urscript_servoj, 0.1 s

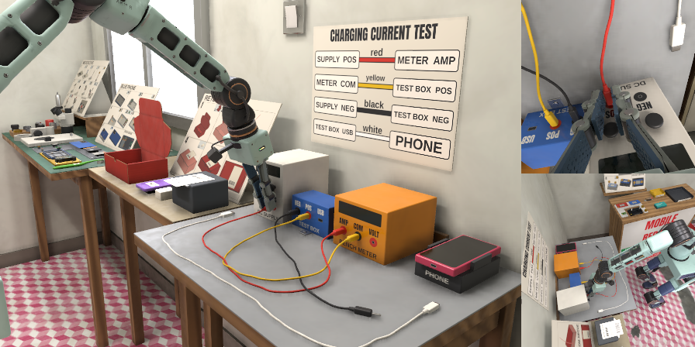R joints -29 47 -26 85 27 33 -10, 682 128 809, 35 2 -94, -7 100 -1, 13. Torso joints 257. Base. Camera 47 -700 1152, 58 77 -25, 80 -60 -1
servoj([-0.5130, 0.8184, -0.4477, 1.4860, 0.4732, 0.5772, -0.1742])
rq_move(231)
set_torso([0.257])
set_base([0.000, 0.000, 0.0000])

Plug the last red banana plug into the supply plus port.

servoj([-0.5161, 0.8192, -0.4512, 1.4850, 0.4710, 0.5803, -0.1708])
rq_move(212)
